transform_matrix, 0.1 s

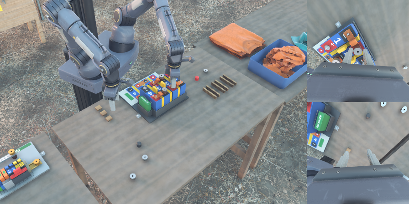R 371 -366 216, 1 0 -100, 34 -94 0, 57. L 514 -51 153, 0 0 -100, 56 -83 0, 32. Base. Camera 992 -1107 1213, -34 60 -72, 87 49 0
right matrix: 0.942 0.336 0.008 0.371 0.336 -0.942 0.003 -0.366 0.009 0.000 -1.000 0.216; gripper: 0.057
left matrix: 0.829 0.559 0.000 0.514 0.559 -0.829 0.004 -0.051 0.002 -0.004 -1.000 0.153; gripper: 0.032
base: 0.000 0.000 0.000

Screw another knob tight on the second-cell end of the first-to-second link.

right matrix: 0.942 0.336 0.008 0.370 0.336 -0.942 0.004 -0.366 0.009 -0.001 -1.000 0.216
left matrix: 0.552 0.834 -0.003 0.514 0.834 -0.552 0.005 -0.051 0.003 -0.005 -1.000 0.153
